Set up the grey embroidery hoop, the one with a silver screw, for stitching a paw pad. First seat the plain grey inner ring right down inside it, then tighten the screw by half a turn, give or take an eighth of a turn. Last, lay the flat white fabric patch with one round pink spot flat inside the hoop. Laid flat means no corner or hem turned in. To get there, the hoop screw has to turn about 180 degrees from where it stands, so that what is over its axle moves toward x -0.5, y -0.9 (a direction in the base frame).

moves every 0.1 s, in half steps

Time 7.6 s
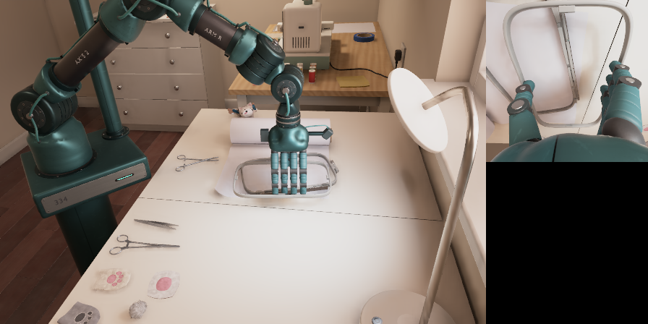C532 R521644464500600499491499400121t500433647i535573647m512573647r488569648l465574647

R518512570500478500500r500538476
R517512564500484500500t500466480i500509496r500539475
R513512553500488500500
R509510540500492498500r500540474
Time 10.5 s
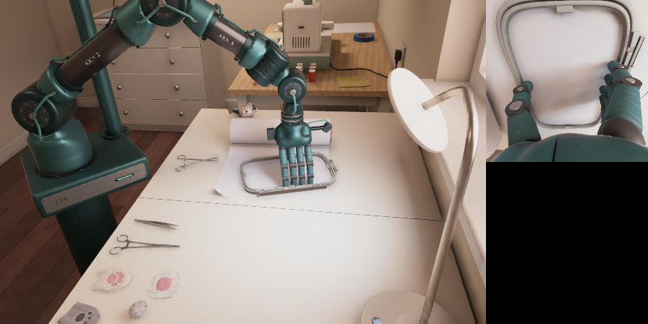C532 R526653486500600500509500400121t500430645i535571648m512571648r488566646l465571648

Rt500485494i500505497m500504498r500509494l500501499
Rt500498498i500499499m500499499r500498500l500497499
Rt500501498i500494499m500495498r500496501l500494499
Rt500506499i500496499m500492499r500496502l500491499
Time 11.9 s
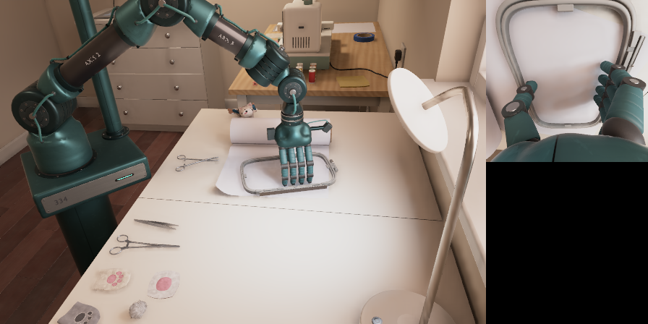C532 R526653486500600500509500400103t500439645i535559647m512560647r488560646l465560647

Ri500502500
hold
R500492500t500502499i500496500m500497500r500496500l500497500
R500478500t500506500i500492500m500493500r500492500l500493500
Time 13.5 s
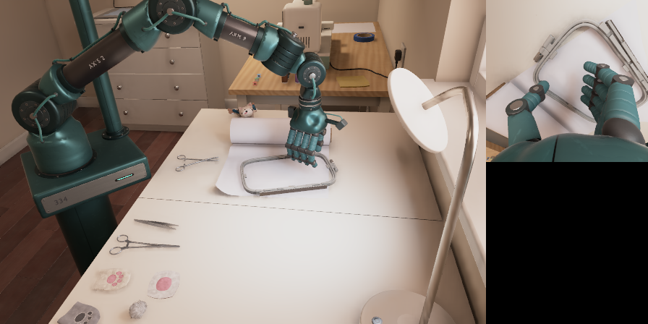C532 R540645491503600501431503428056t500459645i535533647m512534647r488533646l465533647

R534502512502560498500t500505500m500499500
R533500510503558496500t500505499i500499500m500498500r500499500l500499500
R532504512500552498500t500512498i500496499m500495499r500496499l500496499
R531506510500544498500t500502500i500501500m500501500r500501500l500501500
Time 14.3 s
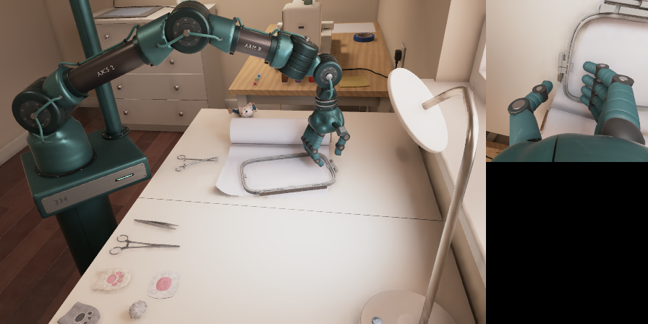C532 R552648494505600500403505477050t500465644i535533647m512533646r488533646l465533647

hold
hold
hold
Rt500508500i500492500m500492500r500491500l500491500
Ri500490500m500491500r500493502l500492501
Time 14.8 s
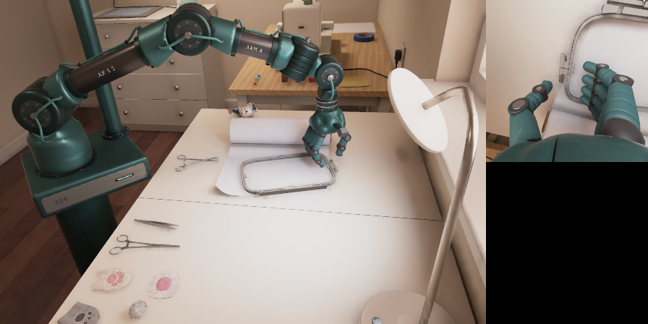C532 R553648494505600500403505477048t500466645i535532647m512532647r488532646l465532647

Ri500490500m500491500r500493502l500492501
Ri500494500m500492500r500492501l500492501
Rr500490500l500491500
Rr500489499l500490499
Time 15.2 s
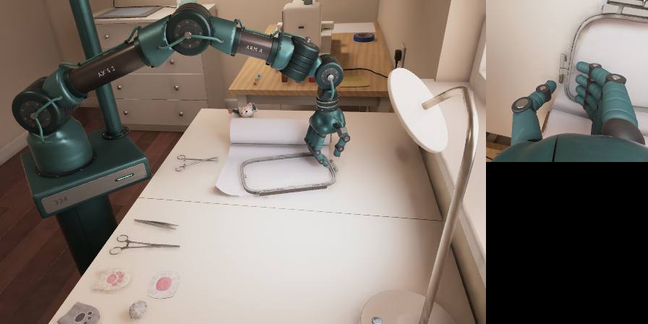C532 R553648494505600500403505477031t500472645i535522647m512521647r488522648l465521648

Rr500490499l500492499
Rr500493499
Rr500496499
hold
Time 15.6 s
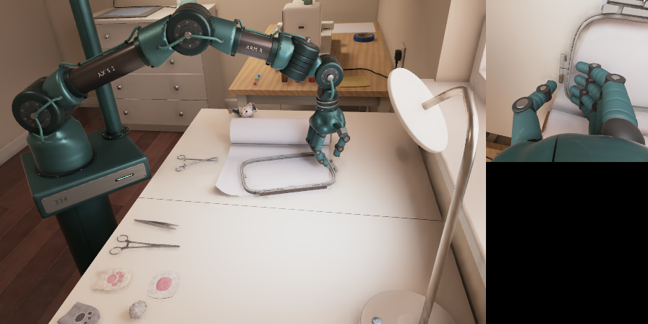C532 R553648494505600500403505477025t500473645i535522647m512520646r488512647l465513647

hold
R500508500
R500518502
R500522502
R500518500
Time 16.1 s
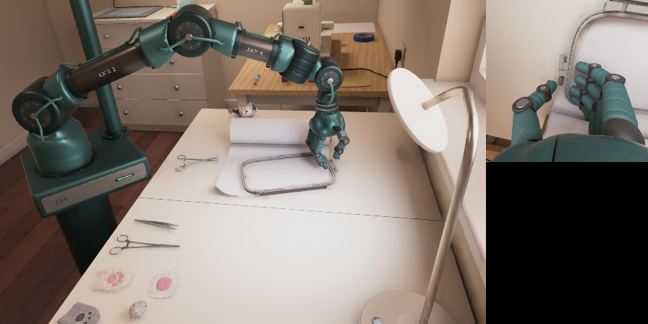C532 R553651494505600500403505477025t500473645i535522647m512520646r488511647l465513647

R500512500
hold
hold
hold
Rt500515499
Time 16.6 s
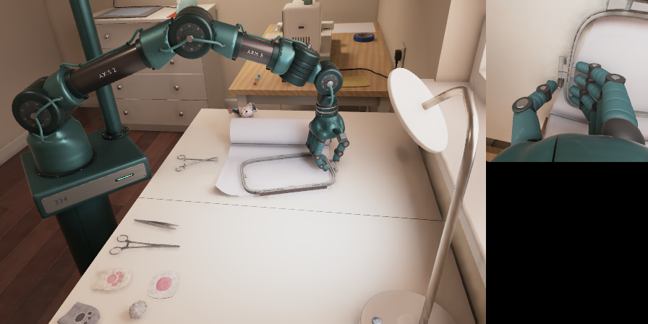C532 R553652494505600500403505477025t500473645i535522647m512520646r488511647l465513647

hold
Rt500515499
Rt500515498
Rt500515498i500498500l500499499
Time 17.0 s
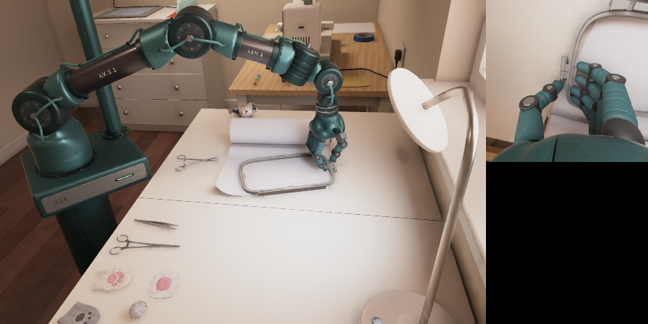C532 R553652494505600500403505477015t500484645i535523647m512521647r488513647l465515647

Rt500516496i500497499m500497499r500497499l500497498
Rt500518495i500495499m500495499r500496499l500495498
Rt500518493i500495498m500493499r500494498l500494498
Rt500519492i500495499m500492499r500493498
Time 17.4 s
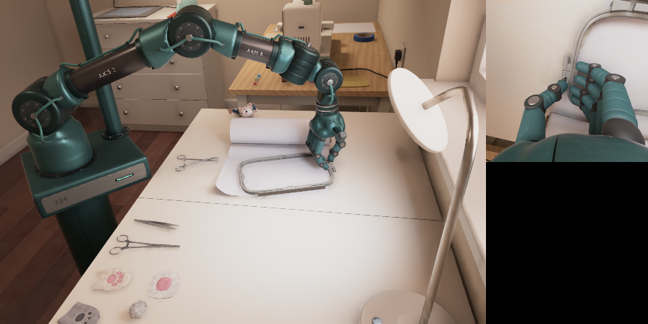C532 R553651494506600500403505477006t500492645i535522647m512520647r488512647l465514646

Rt500519490i500494498r500492497l500493498
hold
hold
Rt500497499i500499500m500500499r500499500l500498500
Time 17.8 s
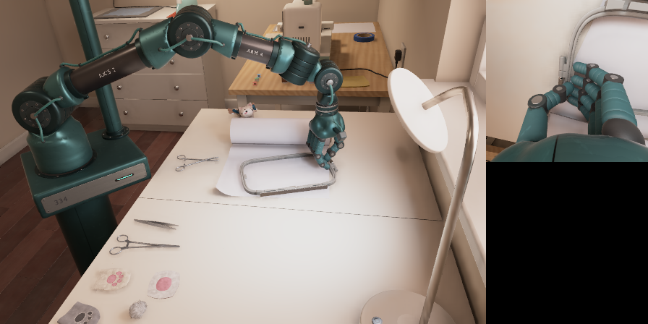C532 R553652494505600500403505477000t500503639i535517645m512514645r488509646l465509645

Rt500490503i500504501m500507500r500502501l500504502
Rm500511501l500509503
Rt500490504m500509501l500509502
Rt500486506m500501501r500501500l500502500
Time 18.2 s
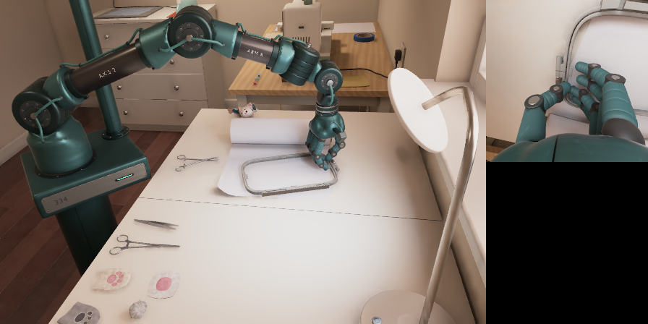C532 R553652494505600500403505477003t500497640i535521646m512524646r488511647l465517648

R500500500t500483507m500497500l500498499
R500494500t500483507l500496499
R500488500t500485506m500497500
R500484500t500491505
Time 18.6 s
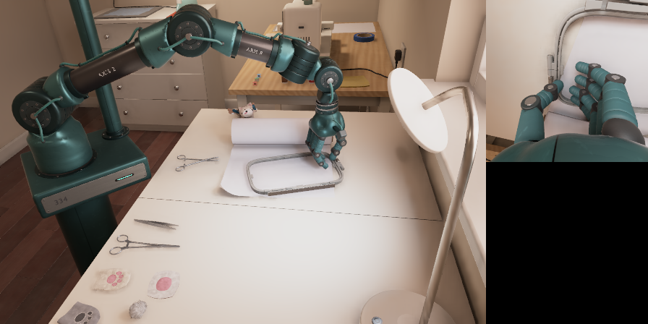C532 R552650494505600500403505477015t500483647i535521646m512520647r488511647l465514647

R500484500t500502501
Rt500509497
Rt500511495
Rt500509495
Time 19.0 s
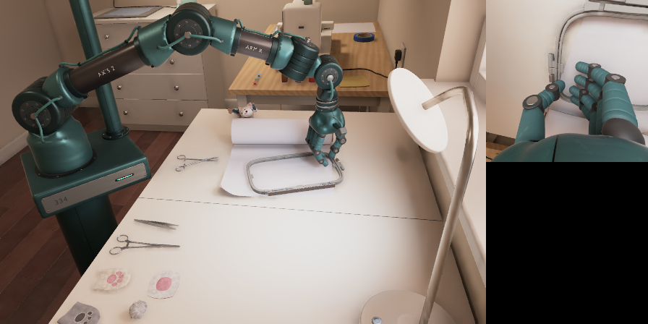C532 R552648494505600500403505477009t500488645i535521646m512520647r488511647l465513647

Rt500506497
Rt500489500
Rt500486501
Rt500485501
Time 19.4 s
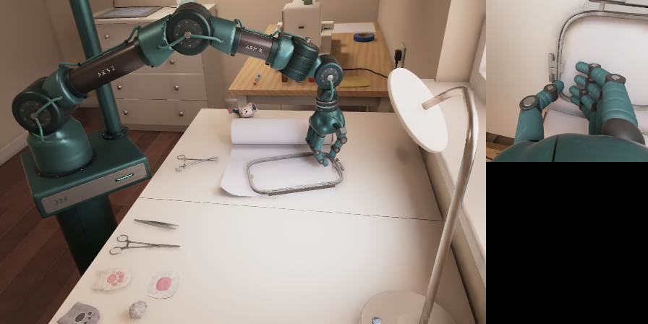C532 R552648494505600500403505477014t500483644i535521646m512520647r488511647l465513647

Rt500488500
hold
hold
hold
hold
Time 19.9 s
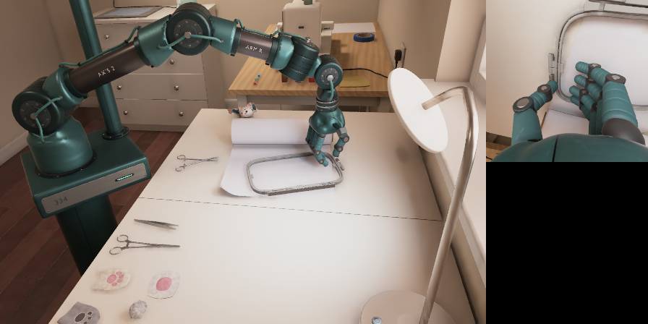C532 R552648494505600500403505477024t500474644i535521646m512520647r488511647l465513647

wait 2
R510502502500498500500
R520506504500496500500
R524512504500496500500
R522514504500496500500
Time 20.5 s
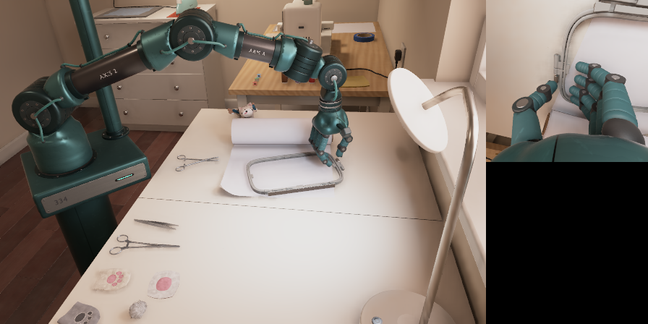C532 R555649495505600500403505475024t500473644i535521646m512520647r488511647l465513647

R514516503
R506518503
hold
hold
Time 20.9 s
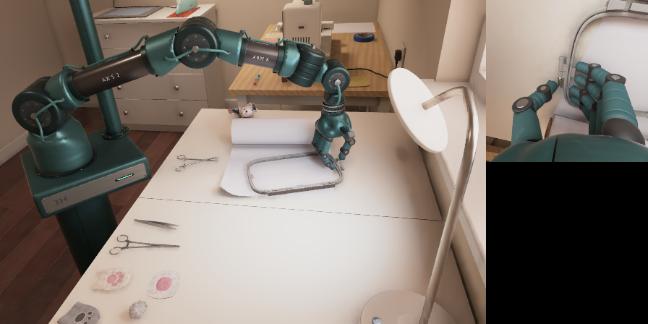C532 R557652495505600500404505474024t500473644i535521646m512520647r488511647l465513647

hold
Rt500509500
Rt500514500
Rt500514500
Rt500514499
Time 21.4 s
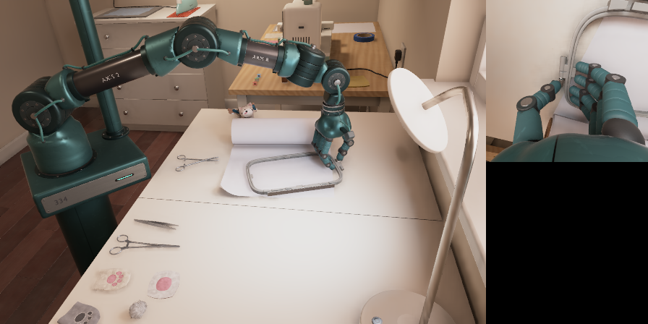C532 R557652495505600500404505474017t500481645i535522646m512520647r488512647l465514647

Rt500514499l500499500
Rt500515498i500498500m500498499r500498499l500498499
Rt500516497i500497501m500496499r500497499l500496499
R498506500t500518494i500496501m500494498r500495499l500495498
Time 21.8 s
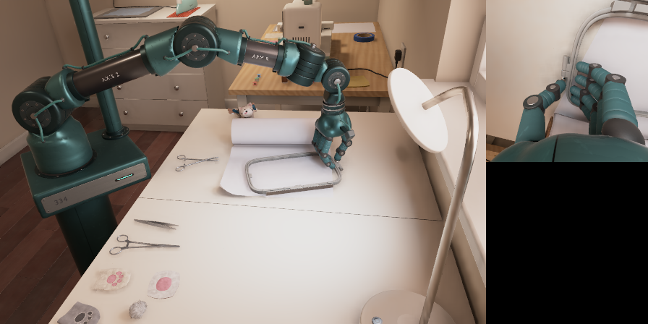C532 R557651495506600500404505474009t500490645i535522647m512521647r488512647l465514647

Rt500518492i500496500m500493498r500495499l500494498
Rt500517490i500495499m500493498r500494499
hold
hold
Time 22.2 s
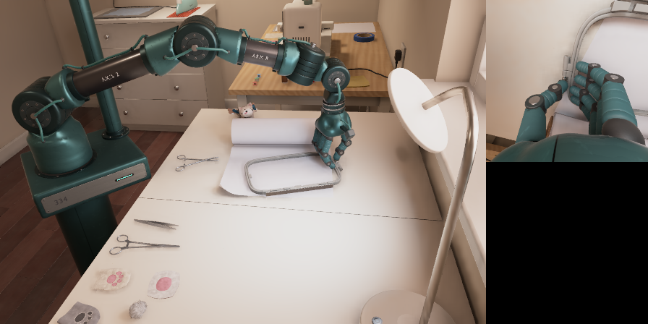C532 R557651495506600500404506474006t500492644i535522648m512520647r488512647l465514647

hold
hold
R500508500t500490504i500504500m500505502r500505501l500504502
Rt500488505i500508499m500510503r500503500l500509503
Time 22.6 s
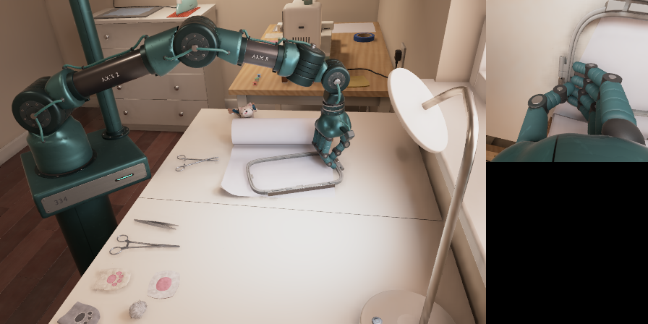C532 R557652495505600500404505474000t500502639i535517646m512515645r488510647l465509645

R500504500t500489505m500512504l500512504
R500496500t500486506i500504500m500506502l500505501
R500488500t500481507i500499501m500498499l500498499
R500482500t500478507m500495498l500495498
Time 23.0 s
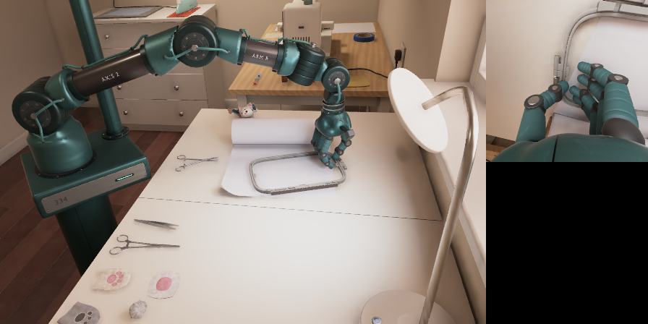C532 R557651495505600500404505474009t500491644i535524646m512525648r488512647l465517648

R500482500t500486504i500497500
Rt500501499m500497499r500499500
Rt500509497i500499500
Rt500511496m500499500l500499500
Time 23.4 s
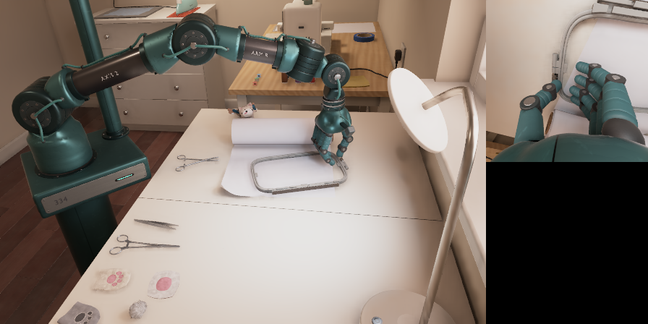C532 R557648495505600500404505474015t500483646i535522646m512520646r488511647l465514647

Rt500509497
Rt500500499i500496500m500496500r500497500l500498500
Rt500487500i500495500r500495499l500495500
Rm500497500l500495500
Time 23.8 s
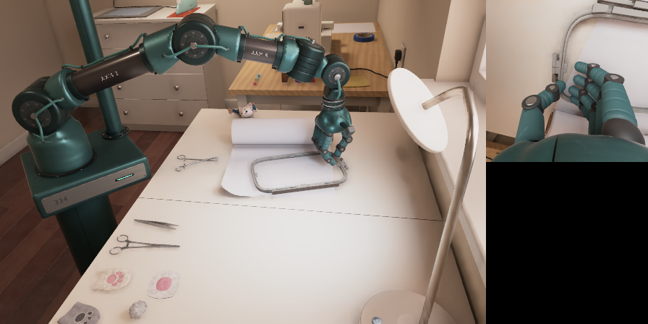C532 R557648495505600500404505474009t500487644i535519647m512517647r488509646l465512647

Rt500487500
hold
hold
hold
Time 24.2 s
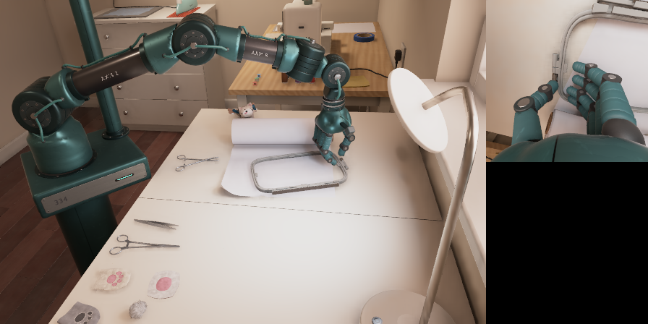C532 R557648495505600500404505474019t500475645i535517647m512516647r488506646l465508647

hold
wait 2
R504506499
R508512499500502500500
R508516499
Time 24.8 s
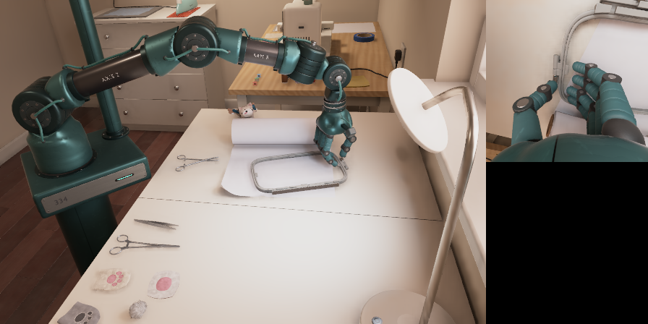C532 R558650495505600500403505475020t500474644i535517647m512516647r488506646l465508647

R504514501
R500514500
R500512500
R500508500
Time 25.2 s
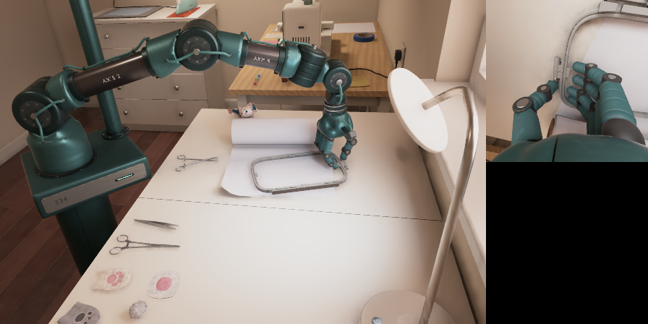C532 R558652495505600500403505475019t500474644i535517647m512516647r488506646l465508647

Rt500499500
Rt500498500
hold
hold
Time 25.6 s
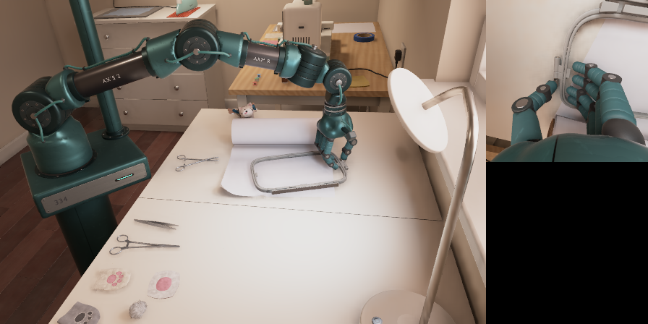C532 R558652495506600500403505475020t500473644i535517647m512516647r488506646l465508647

hold
Rt500500501
Rt500501501
R500504500t500502501
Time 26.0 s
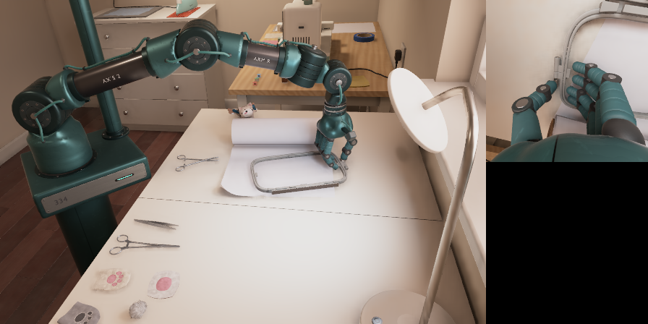C532 R558652495506600500403505475020t500473644i535517647m512516647r488506646l465508647

R500506500t500503501
R500508500t500503500
R500510500
R500510500
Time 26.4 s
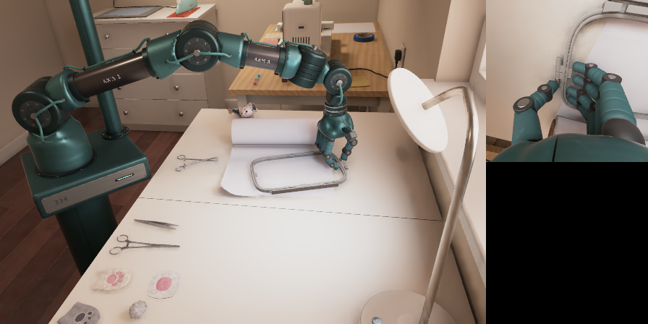C532 R559653495506600500403506475018t500475644i535517647m512516647r488506646l465508647

R502510500t500500499
Rt500499500
Rt500497499
Rt500497500r500498499
Rt500497500
Rr500497498
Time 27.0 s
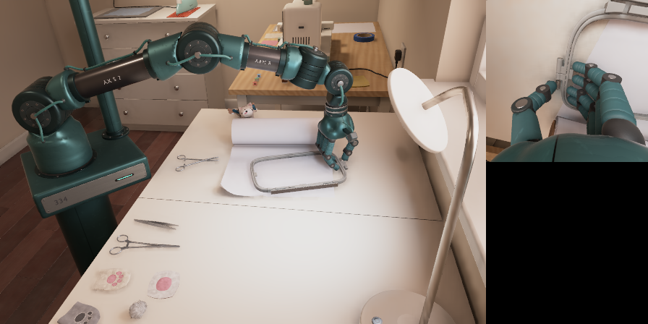C532 R559653495505600500403505475021t500472644i535517647m512516646r488506645l465508646

Rt500500501r500497499
R500500500t500502501
R500496500t500504501r500498500
R500490500t500506500r500499500
R500484500t500507500r500499500
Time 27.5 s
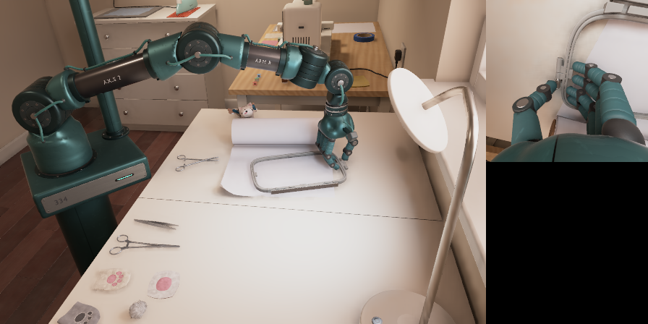C532 R559652495505600500403505475020t500473645i535517647m512516647r488505645l465508647

R500482500t500506499r500500501
R500482500t500500499r500501500
Rt500497500
Rt500496500
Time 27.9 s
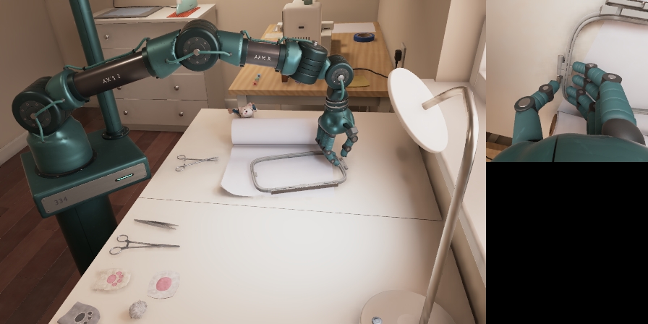C532 R559649495505600500403505475016t500477644i535517647m512516647r488506645l465508647

hold
hold
hold
R492484501t500502500i500505500m500505500r500515501l500513500
R480466498t500499500i500508500m500508500r500518501
